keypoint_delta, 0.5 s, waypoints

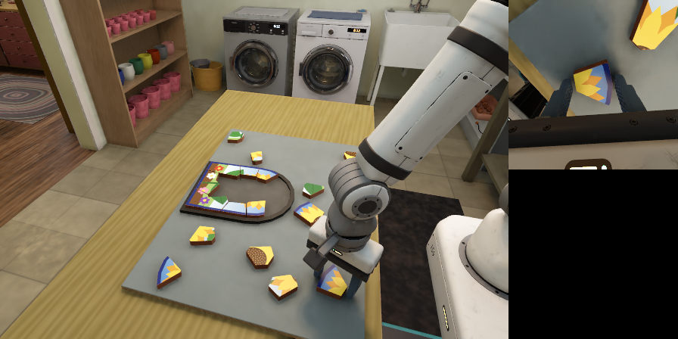R 146 509 337, 1 100 1, -76 0 65, 57. Camera 539, 0 60 80, 100 1 0

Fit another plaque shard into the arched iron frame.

R500500501489500508509500491
